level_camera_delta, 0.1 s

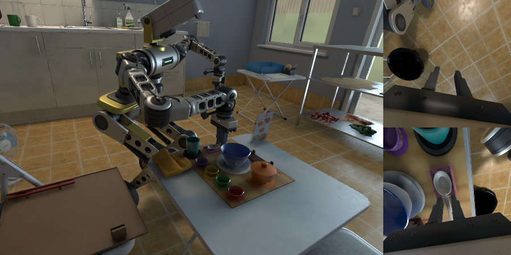R 142 454 848, 0 100 0, -51 0 86, 20. L 180 414 1438, 0 100 0, 36 0 93, 36. Base. Camera 1012, 2 41 91, 100 -4 0

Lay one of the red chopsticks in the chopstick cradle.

R500491500500500500500 B500500500
